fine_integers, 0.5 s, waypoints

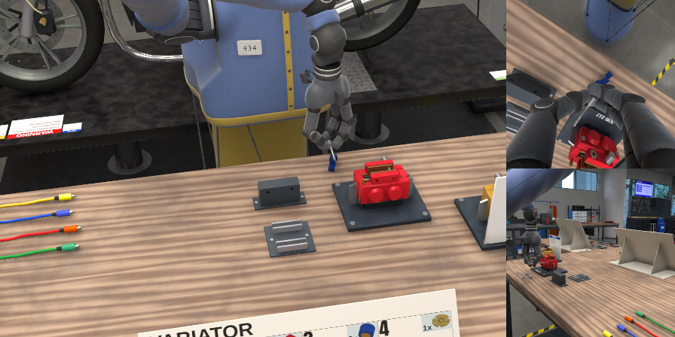R 535 67 94, -1 -1 -100, -43 90 0, 0, tips 0 -11 175, 15 3 175, -15 17 178. Camera 1875 -270 1034, -80 9 -59, 16 99 -6
53451,6708,9402,6847,-30591,73,0,0,-1135,17531,1517,286,17476,-1517,1749,17815

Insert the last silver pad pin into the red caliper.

55876,13378,10089,7054,-30531,66,0,0,-335,17231,1517,214,17413,-1517,530,17354
